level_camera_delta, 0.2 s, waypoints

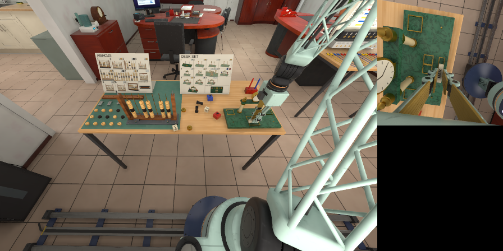R 427 609 535, -2 100 0, 2 0 -100, 15. Base. Camera 1447, 0 79 62, 100 0 0

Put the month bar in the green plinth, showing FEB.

R516502500500500497493 B500500500
